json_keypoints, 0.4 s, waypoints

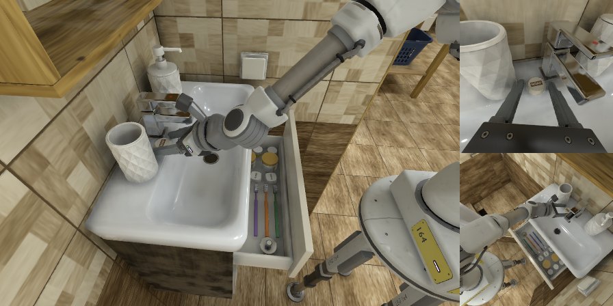R 701 -57 1061, 79 -30 -53, -35 -94 0, 52. Camera 504 320 1455, 7 -67 -74, -100 -10 0
{"arm": {"points": [605.5, -20.9, 1124.6, 713.4, -23.2, 1061.0, 688.1, -90.3, 1061.0]}}

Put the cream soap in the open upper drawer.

{"arm": {"points": [610.1, -23.1, 1120.7, 718.1, -25.4, 1057.2, 692.8, -92.5, 1057.2]}}
